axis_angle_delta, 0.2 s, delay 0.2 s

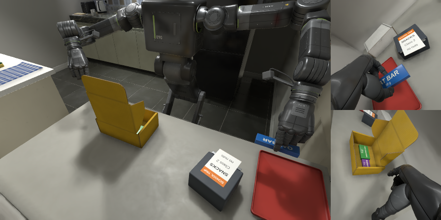R 430 -209 181, 0 0 -100, 61 79 0, 71, tips 15 -12 123, 15 106 124, 7 44 74, -10 40 66, -22 39 60. L 403 556 131, 5 1 -100, -100 7 -5, 18, tips 15 -23 124, 15 -69 125, 7 -44 64, -10 -41 57, -21 -41 52. Base. Camera 860 433 537, -68 -39 -62, -48 88 -3

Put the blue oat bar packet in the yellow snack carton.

right position: 0.0 0.0 0.0; gripper: 7.1; thumb: 0.0 0.1 0.0; index: 0.0 0.0 0.0; middle: 0.0 0.0 0.0; ring: 0.0 0.0 0.0; little: 0.0 0.0 0.0
left position: 3.3 -9.7 0.1; rotation: -0.50 -0.41 0.77 1.9; gripper: 0.4; thumb: 0.0 -1.1 -0.2; index: 0.1 1.0 -0.2; middle: 0.0 -0.1 -0.2; ring: -0.1 -0.1 -0.1; little: 0.0 0.0 -0.1
base: 0.0 0.0 0.0
